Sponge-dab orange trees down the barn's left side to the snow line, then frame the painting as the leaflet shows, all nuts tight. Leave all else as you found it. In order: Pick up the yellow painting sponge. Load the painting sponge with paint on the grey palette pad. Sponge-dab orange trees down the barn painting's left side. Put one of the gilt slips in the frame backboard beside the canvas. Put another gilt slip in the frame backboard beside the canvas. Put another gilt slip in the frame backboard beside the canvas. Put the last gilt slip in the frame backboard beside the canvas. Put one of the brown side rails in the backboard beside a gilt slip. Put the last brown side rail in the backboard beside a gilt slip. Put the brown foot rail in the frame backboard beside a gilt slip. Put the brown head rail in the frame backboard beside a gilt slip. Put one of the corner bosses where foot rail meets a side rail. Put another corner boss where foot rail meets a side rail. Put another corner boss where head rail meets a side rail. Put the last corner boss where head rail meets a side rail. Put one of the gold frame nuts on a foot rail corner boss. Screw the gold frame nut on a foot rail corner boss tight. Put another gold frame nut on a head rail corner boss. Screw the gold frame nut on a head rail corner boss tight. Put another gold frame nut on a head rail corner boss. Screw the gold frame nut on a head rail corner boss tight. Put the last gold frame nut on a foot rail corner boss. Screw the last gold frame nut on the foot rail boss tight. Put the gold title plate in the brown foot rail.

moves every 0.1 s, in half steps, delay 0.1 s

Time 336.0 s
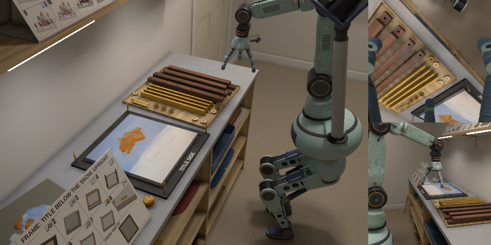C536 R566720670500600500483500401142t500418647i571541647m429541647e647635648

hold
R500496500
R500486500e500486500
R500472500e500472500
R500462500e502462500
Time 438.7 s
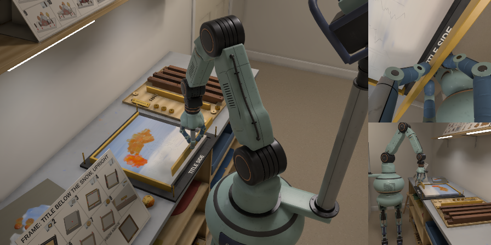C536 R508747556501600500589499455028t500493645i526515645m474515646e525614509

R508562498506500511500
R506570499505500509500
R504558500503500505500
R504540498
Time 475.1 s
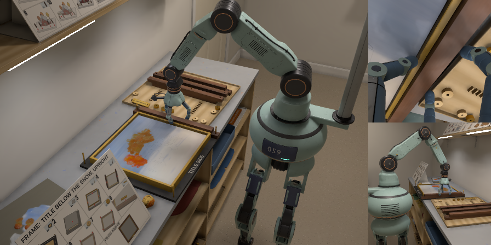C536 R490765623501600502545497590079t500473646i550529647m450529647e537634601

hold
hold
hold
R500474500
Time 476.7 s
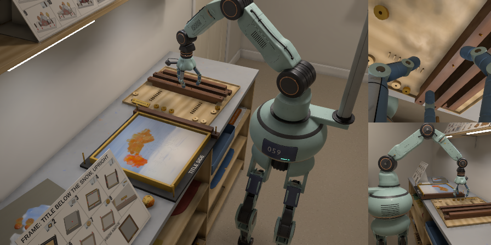C536 R504750681501600500546499589077t500475647i550529647m450529647e550632630

R531502625
R532502622
R530502614500502500500
R522502593
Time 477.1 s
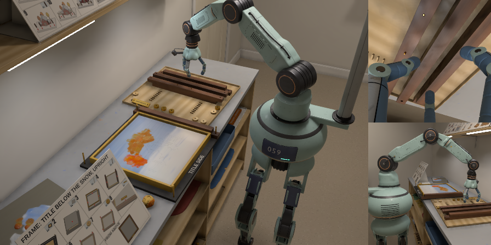C536 R511750708501600500547500588077t500475647i550529647m450529647e555643646

R517502566
R509500532
hold
hold
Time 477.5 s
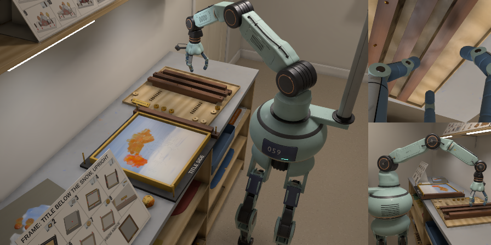C536 R514751720501600499548500588077t500475647i550529647m450529647e557652655

hold
R497528504
R499554507
R499564507
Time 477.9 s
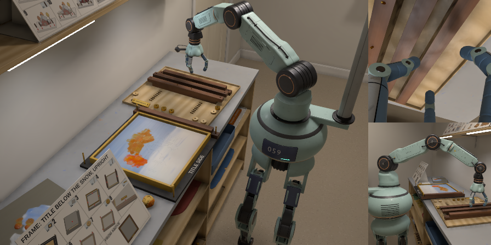C536 R514755720501600500548500588077t500475647i550529647m450529647e557653655

R500560504
R500546500
R500530500
R500516500
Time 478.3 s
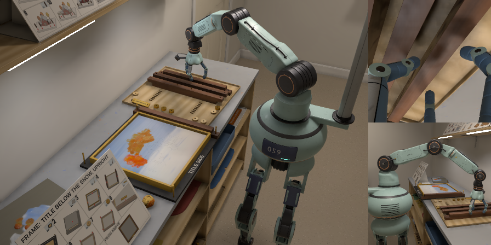C536 R514767721501600500548500588077t500475647i550529647m450529647e555662658

hold
R500500500
hold
Rt500510500i491495500m509494500
Rt500511500
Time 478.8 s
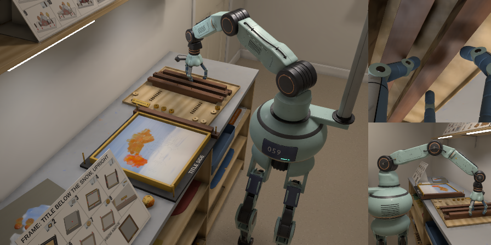C536 R514768721501600500548500588076t500476647i549529647m451529647e555662659

Rt500511500
Rt500511499i497498500
Rt500515496i496496499m504497499
Rt500517493i495494499m506494499
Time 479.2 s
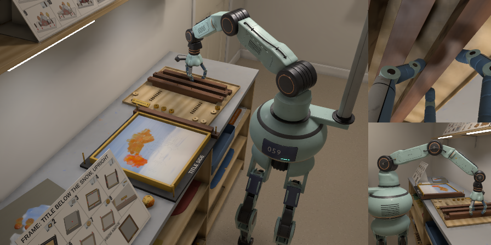C536 R514767721501600500547500588060t500485649i542526647m458526647e555662659

Rt500518491i494490499m507491499
Rt500518489i493486499m508487499
Rt500516489i492483498m508483498
Rt500515490i491481498m509481498
hold
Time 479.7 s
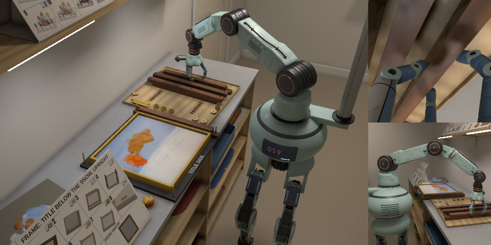C536 R514768721501600500548500588058t500486647i541525647m459525647e555662659

hold
R499474498
R499444498
R500414496501498502500
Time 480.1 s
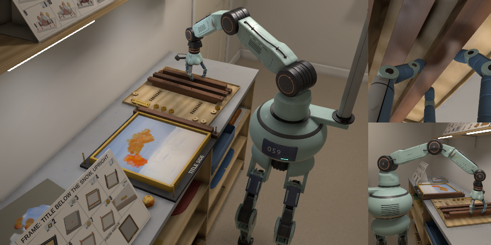C536 R513764721501600500547500588057t500484648i541523647m459523647e555661658

R496398484500494500500
R482414451500478500500
R469448416500460500500
R462476400499452498500
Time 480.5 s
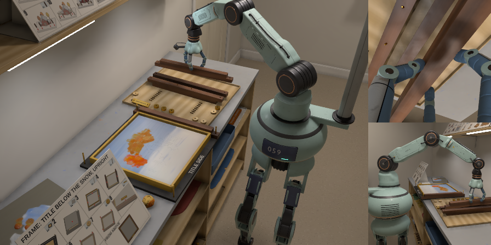C536 R511746714500600501536500593057t500484648i541523647m459523647e557647651

R460492392499448498500
R460498387499446498500
R461500389500446500500
R459500390498448501500
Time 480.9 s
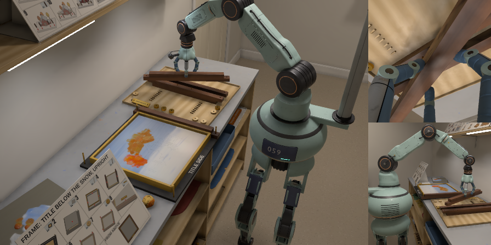C536 R502744690501600501497499600057t500484648i541523647m459523647e553636637

R460500392497448499500
R460498392499448498500
R459500390500446500500
R460500392498448501500
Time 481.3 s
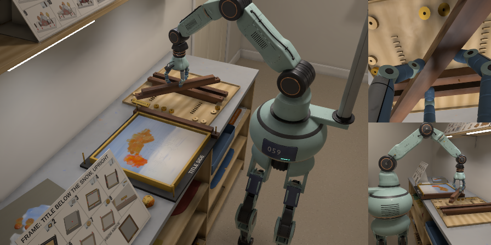C536 R493745665501600501457499590057t500484648i541523647m460523647e548630624

R461500389497448499500
R462500391499448498500
R459498390500446500500
R459498390498446501500
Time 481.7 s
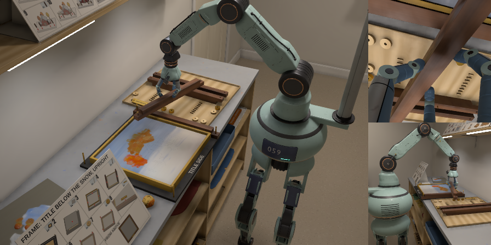C536 R484745641501600501425500566057t500484648i541523647m460523647e545628610

R462500391498448501500
R460500392500448500500
R460500392500448500500
R462500391497448499500
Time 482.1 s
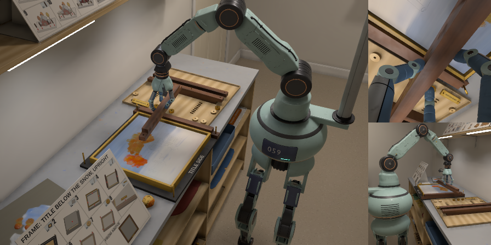C536 R475745616500600501405500530057t500484648i541523647m460523647e541629598

R462500391497448499500
R460500392498448501500
R459500390498448501500
R462500391500448500500
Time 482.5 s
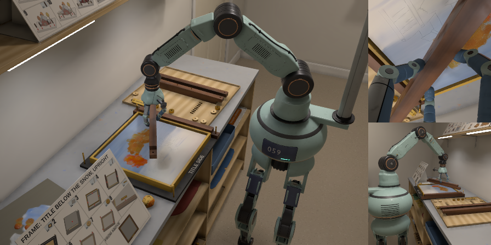C536 R467746592501600501401501489057t500484648i541523647m460523647e538632586

R462500391500448500500
R461500389498446501500
R460500392498446501500
R460500392498448501500
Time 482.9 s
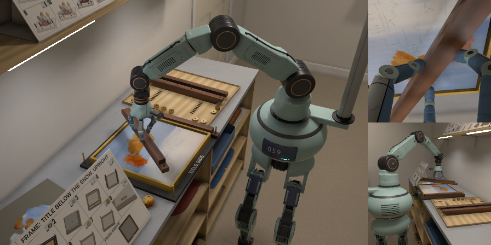C536 R458746567501600501413501450057t500484648i541523647m460523647e533639575

R459500390498448501500
R461500389500448500500
R463500397500450500500
R471500415498458501500
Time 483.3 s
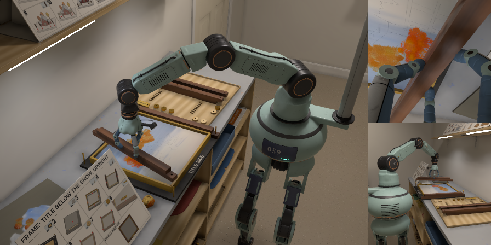C536 R449746543501600502439502420057t500484648i541523647m460523647e529652564

R477500439498470501500
R487498468498484501500
hold
R500498500
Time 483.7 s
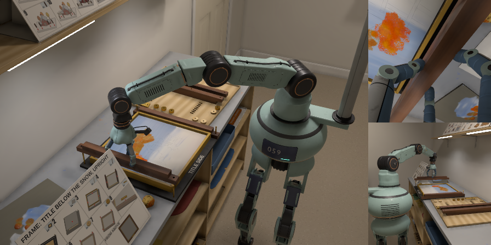C536 R445746532501600501456501410057t500484648i541523647m460523647e525665558

hold
R500500500
R497512499
R496524500499502503500
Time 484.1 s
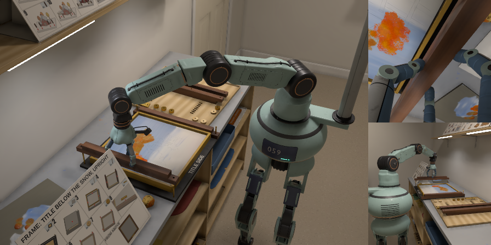C536 R445747532501600501456501410057t500484648i541523647m460523647e525665558

R497518499
hold
hold
hold
hold
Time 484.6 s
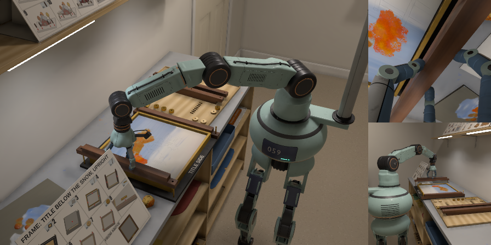C536 R444750532499600500455500411057t500484648i541523647m460523647e525667558

R501502502501500497500
R499506503
R497506502
hold
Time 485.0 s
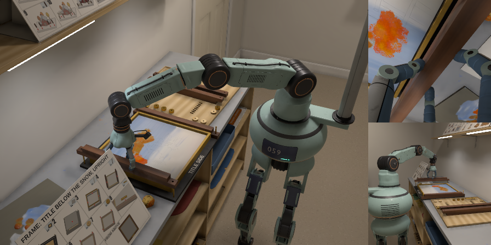C536 R444751532501600501455501411057t500484648i541523647m460523647e524668558

R502504499
R503504498
hold
hold
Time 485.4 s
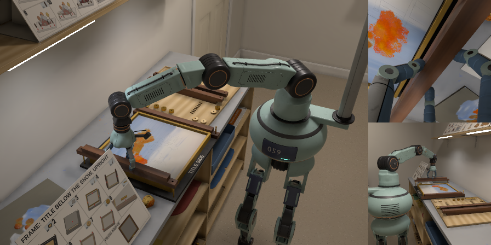C536 R444751532500600501455501411057t500484648i540523647m460523647e525668558

R500506500
R498506501
R500510500
R500514500
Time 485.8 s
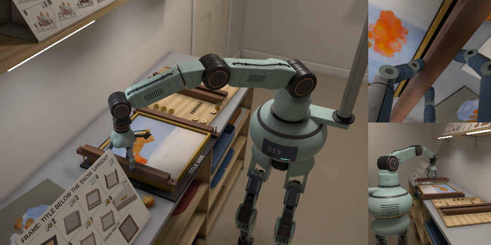C536 R444751532500600501455501411057t500484648i541523647m460523647e524669558

R498498501
R497498499
R497500499
hold
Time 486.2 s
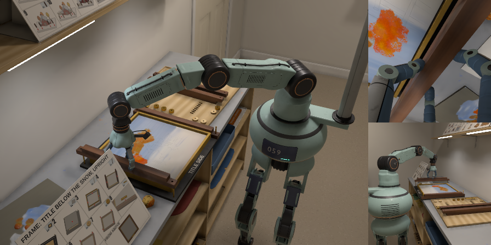C536 R444751532501600501455501411056t500484648i540523647m460523647e524669558

hold
hold
R503496498
R507494496
R507494496
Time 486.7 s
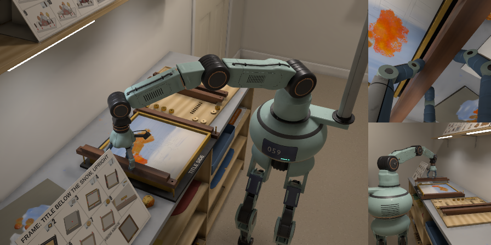C536 R444751532501600501455501411056t500483648i540523647m460523647e524669558

hold
hold
hold
hold
R500502500
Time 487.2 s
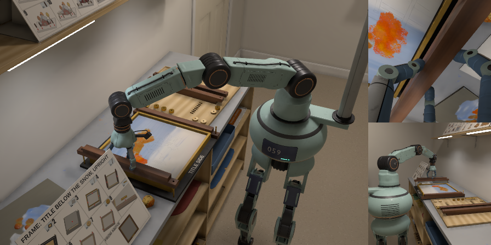C536 R445751532501600501455501411056t500483648i540523647m460523647e525667557

R498504501
R498504501
hold
R503500498
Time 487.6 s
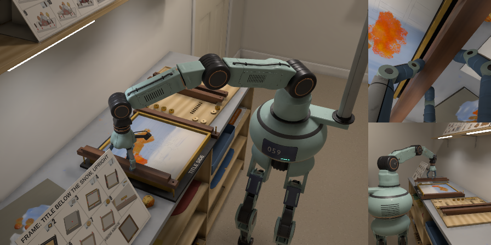C536 R445752532501600501455501411056t500483648i540523647m460523647e525668557

R503500498
R502500499
R500500500500502500500
R497500502
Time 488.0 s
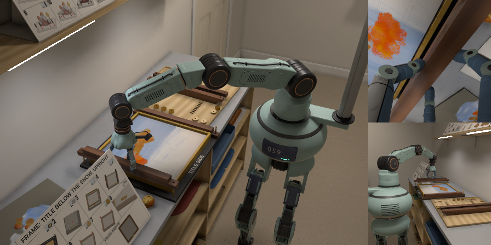C536 R445752531501600501455501411056t500483648i540523647m460523647e525668557

R497500502
R500504500
R502506499
hold
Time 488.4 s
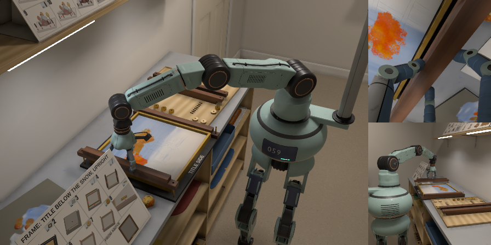C536 R445753532501600501454501411056t500483648i540522647m460523647e524669557

hold
hold
R500516500
R500534500
R500544500
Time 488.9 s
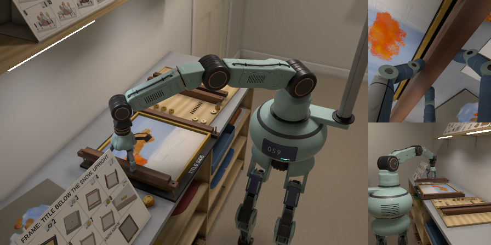C536 R445754532501600501454501411056t500483648i540522647m460523647e524670557

R498542501
R500536500
R500524500
hold
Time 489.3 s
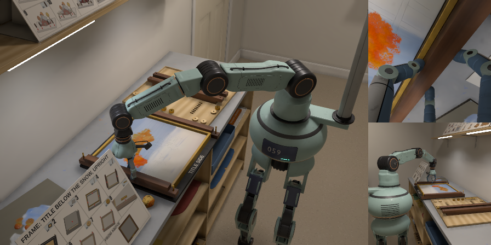C536 R445765532501600501454501411056t500483648i540522647m460523647e523676557

R500502500
R500502500t500509499i501502500m498500500
Rt500513497m497501499
Rt500515496i501502499m496500499
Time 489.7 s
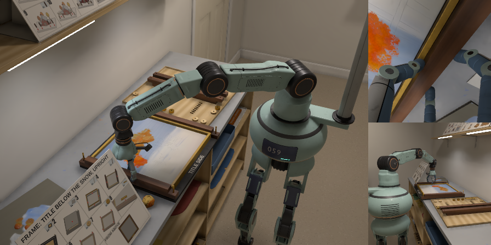C536 R445765532501600501454501411058t500484648i541525647m460525647e523676557

Rt500502498i509506500m490504500
Rt500493498i516507499m485505500
Ri517506499m485505499
R499504498t500492498i506501500m495502500
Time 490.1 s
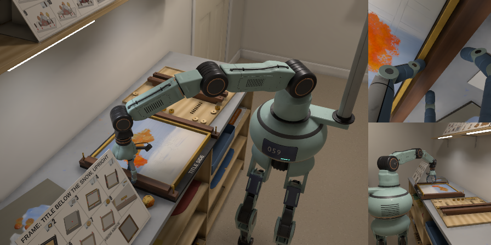C536 R445765532501600501454501411076t500482647i552532647m448531647e523676557

Rt500492497i496498501m504499501
Rt500490499i492497501m507498501
Rt500491501
Rt500499503i498498500m502498500
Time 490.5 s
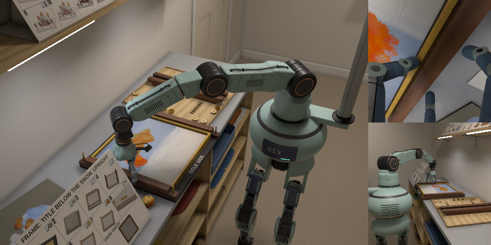C536 R445766532501600501454501411082t500472645i551531647m449531647e523676557

Rt500504502
hold
Rt500503500
hold
